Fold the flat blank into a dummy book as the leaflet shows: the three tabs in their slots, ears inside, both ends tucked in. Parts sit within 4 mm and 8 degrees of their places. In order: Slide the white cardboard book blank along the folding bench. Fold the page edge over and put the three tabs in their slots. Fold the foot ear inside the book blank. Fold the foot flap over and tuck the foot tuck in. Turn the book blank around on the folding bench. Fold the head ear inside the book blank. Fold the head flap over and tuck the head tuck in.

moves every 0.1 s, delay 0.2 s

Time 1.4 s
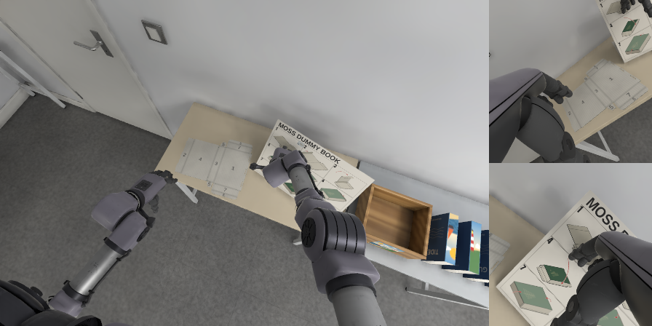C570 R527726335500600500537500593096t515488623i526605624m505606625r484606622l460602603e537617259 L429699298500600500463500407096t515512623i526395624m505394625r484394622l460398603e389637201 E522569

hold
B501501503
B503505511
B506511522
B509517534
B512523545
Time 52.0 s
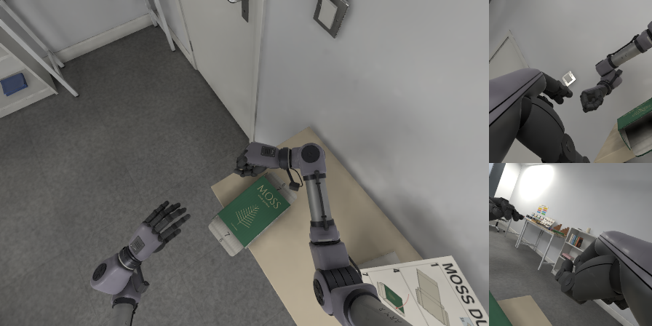C570 R492677311439579491422442525000t535565602i522542564m505540564r489538558l473536555e550653232 L451679272565547559465588468096t515509624i526398626m505398626r484397622l461400604e429648169 E492569

R507504480498501497500 L508506504t500489500i499510500m500511500r501510500l501506503
R508505481497502496500 L508506504t500490500i499510500m500511500r501511500l501507503
R509507480496503496500 L509506504t500490500i499510500m500511500r501511500l502509502
R509509480494504496500 L510506504t500489500i499510500m500511500r501511500l502510501
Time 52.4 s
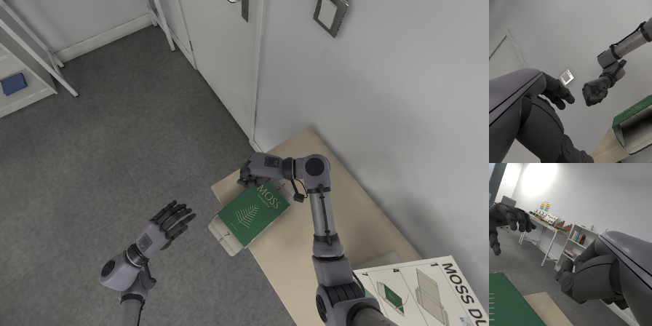C570 R496679302442581490420446528000t535565602i522542564m505540564r489538558l473536555e551654223 L455682273565547560465588468070t515496625i524411626m505411626r485411622l463408608e433649172 E492569

R510510479493506496500 L510506504500501500500t500490500i499510500m500511500r501511500l502509500
R511511479492507496500 L510506504t500491500i500504500m500505500r500505500l501507499
R512512479491508495500 L510505504t500498500i500505500m500504500r500504500l500501499
R512512480491509495500 L510505504t500497500l501502500
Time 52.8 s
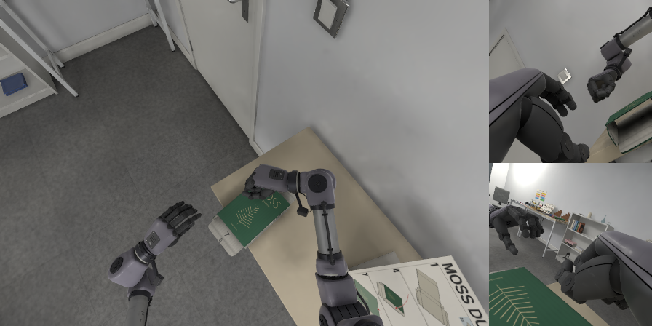C570 R500683293446583487420454539000t535565602i522542564m505540564r489538558l473536555e552655213 L459685275566547559465588469046t515484625i523423626m505424626r487424622l465421610e436651174 E492569

R512513479490510495500 L510505504500501500500i500504499m500502499l501503500
R512513480490510495500 L510505504t501492499i500506499m500503499
R508508487494506497500 L507503503t500499500i500500499m500501500l500501500
R503502496498502499500 Ll500501500
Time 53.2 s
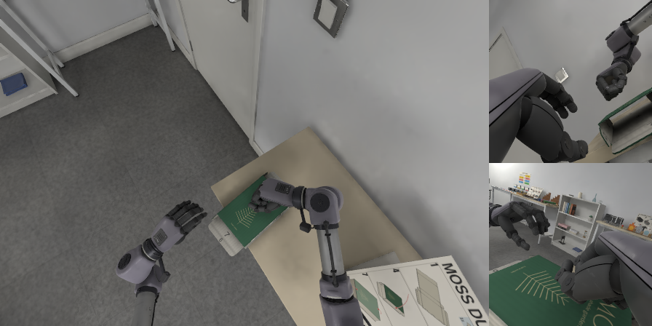C570 R506689284450585482424467556000t535565602i522542564m505540564r489538558l473536555e553654202 L464687277566547558465588469039t515480625i523427625m505426625r487425622l466425610e439652177 E492569

Li500497500
Li500499501m500499500
R500502500 L500501500
R500509500 L505504503
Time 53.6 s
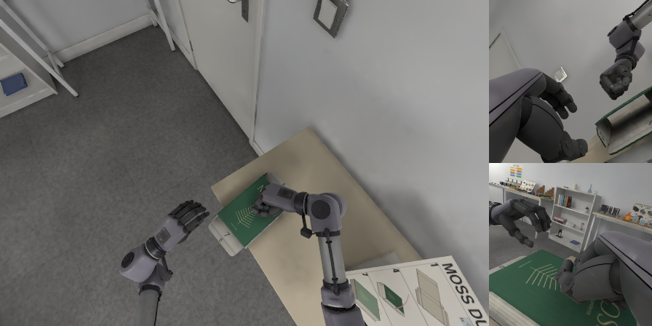C570 R507689283451585481425469558000t535565602i522542564m505540564r489538558l473536555e553654200 L464687277566547558465588469040t515480625i523426625m505426625r487425622l466425610e440652177 E492569

R500514500 L510507508
R500514500 L517505513500501500500
R500511500 L520502514
R500508501 L516500507
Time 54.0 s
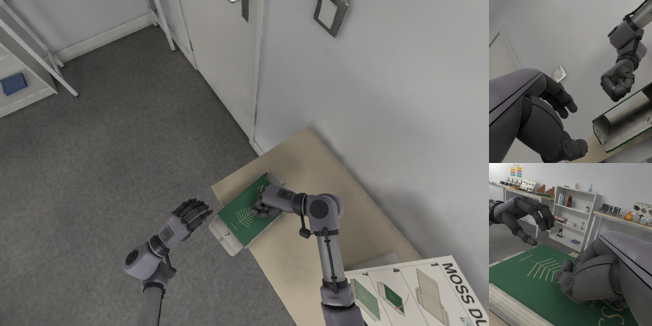C570 R506694283451585481424469558000t535565602i522542564m505540564r489538558l473536555e554654201 L468689280567547558465588469040t515481625i523426626m505425625r487425622l466425610e443653181 E492569

R500508500 L510500498
L508500491
Rt499500500 L509500488
R500507498 L511500490
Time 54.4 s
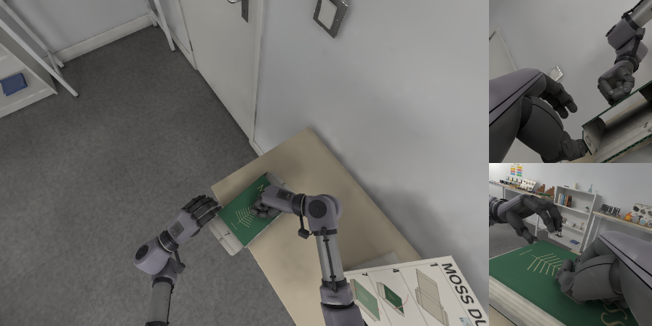C570 R506695284451586483424468557000t535565601i522542564m505540564r489538558l473536554e554654201 L473689281567547558465588469040t515481625i523426626m505425625r487425622l466425610e447653181 E492569

Rt498500501r500499500 L513500494
L513500500
L511500504t502500500
L507500507t502499499
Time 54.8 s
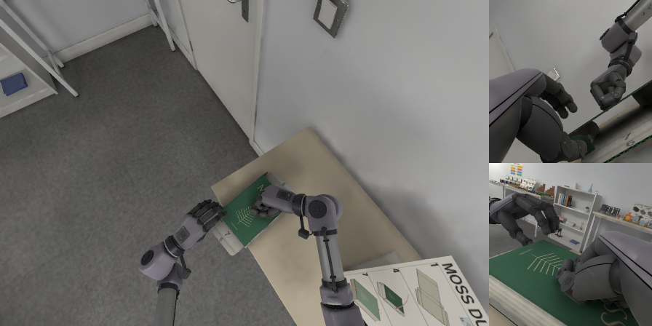C570 R506695284451586483424468557000t535566601i522542564m505540564r489537559l473536554e553654201 L478689278567547558465588469041t514481625i523426626m505425625r487425622l466425610e451652179 E492569

L505500508
L502499508
Rt497499502 L499499508
L498500506t499499500
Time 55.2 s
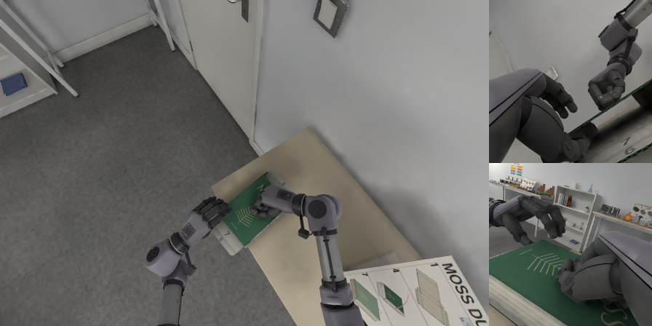C570 R506695284451586483424468557000t535566601i522542564m505540564r489537559l473536554e553654201 L481689282567547558465588469041t516481624i523426626m505425625r487425622l466425610e452653181 E492569

hold
Rr500501500
L500500498t498500500
L499500491
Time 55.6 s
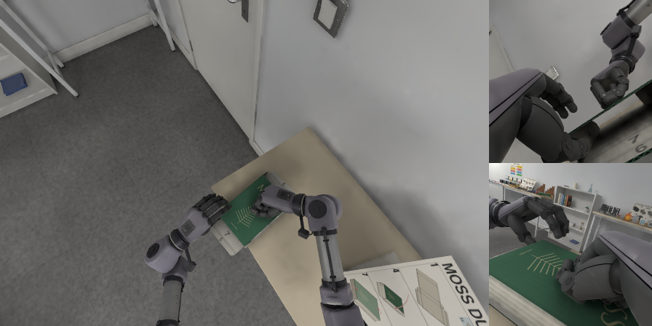C570 R506695284451586483424468557000t535566602i522542564m505540564r489537559l473536554e553654201 L480689283567547558465588469040t517480624i523426626m505425625r487425622l466425610e452653183 E492569

L497500482
Rt497498502 L490499471t498500501
L483500464t500500501
L481509467499500502500
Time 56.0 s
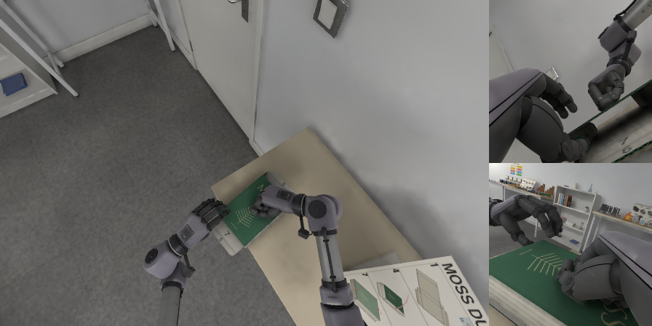C569 R506695284451586483424468557000t535566602i522542564m505540564r489538559l473536554e553654200 L478689276567547558465588469040t515480624i523426626m505425625r487425622l466425610e451652176 E492569

Rt497498502 L483518475498500503500t501500500
Rr500499500 L484522480497500503500
L485522481497500503500
L491514488498500502500
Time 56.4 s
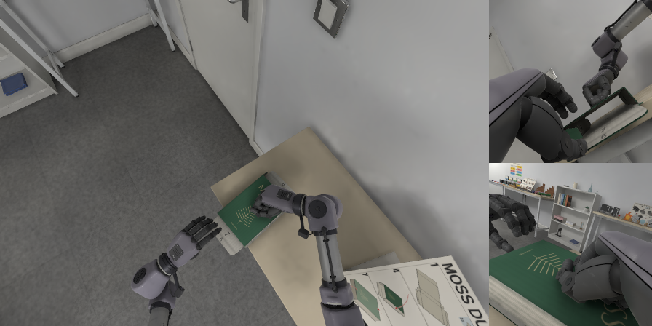C570 R506695284451586483424468557000t535566601i522542564m505540564r489538559l473536554e553654201 L471695264565551557462586467040t515480625i523426626m505425625r487425622l466425610e445650169 E492569

hold
Rt497497502
hold
L500500499
hold
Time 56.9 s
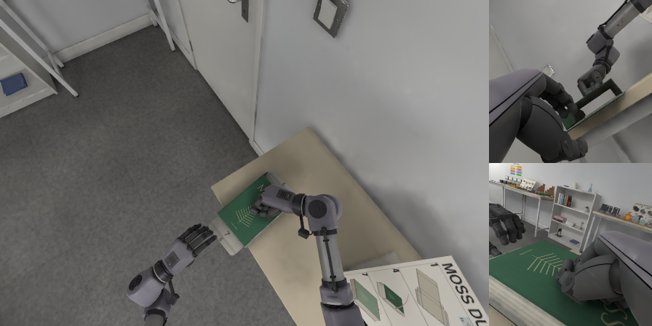C570 R506695284451585483424468557000t534566601i522542564m505540564r489537559l473536554e553654201 L469699261564553556460585466040t515480625i523426626m505425625r487425622l466425610e443649168 E492569

L503500502t500496500i500505500m500503500r500504500l501503500
R500507498498500500500t497497503r500501500 L508500508t500494500i499506500m500507500r501506500l501506500
L512500511i499506500m500505500l501504500
Rl500499500 L511500510t500495500i499506500m500505500r501506500l501505500
Rt497497504 L509500507t500495500m500505500r500505500l501504500
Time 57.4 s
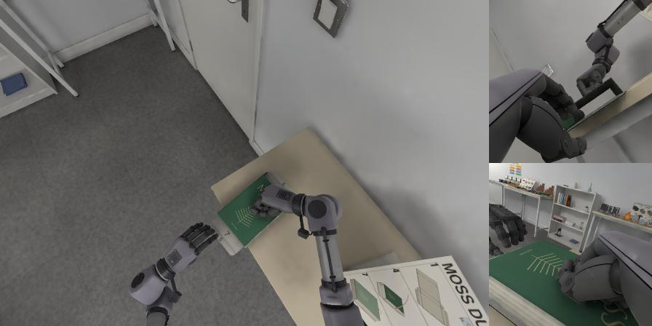C570 R506695284451586483425469558000t534566601i522542564m505540564r489538559l473536554e553654200 L471699264564553556460585465030t515476625i522431626m505431625r487430622l467430610e445650170 E492569

L505500504t500495499i500504499m500502500l501504500
L502500502t500499500i500501500m500501500l500501500
Rt496497503 Lt500499500m500501500l500501500
hold
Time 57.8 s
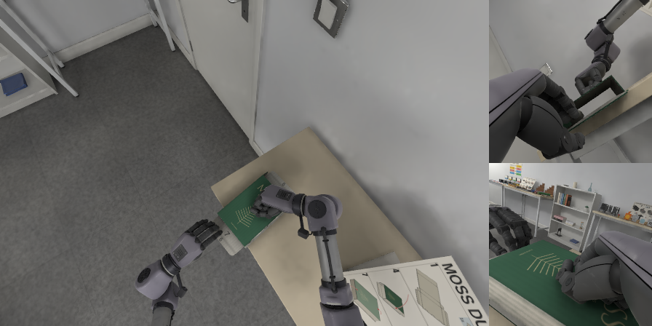C570 R506695284451586483424469558000t534566602i522542564m505540564r489538558l473536554e553654201 L474699266564553556460585465020t515470624i522436625m505434625r488435622l468434610e447651171 E492569

Rr500499500l500501500
hold
Lt500497500i500505500m500503500r500504500l501504500
Lt500495500i499506500m500505500r501506500l501506500
Lt500495500i499507500m500505500l501506500
Lt500495500i499507499m500505500r501506500l501506500
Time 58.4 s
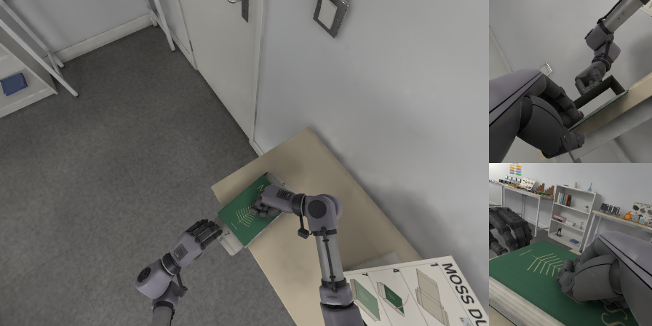C570 R506695284451585483425469558000t534566602i522542564m505540564r489537559l473536554e553654201 L474699266564553556460585466015t515468625i522439626m505438625r488438622l469438610e447651172 E492569

Lt500495500i499507499m500505500r501506500l501506500
Rr500500499 Lt500495500i499506500m500505500r501506500l501506500
Lt500499500i500501500m500505500r500506499l501505500
Lm500505500
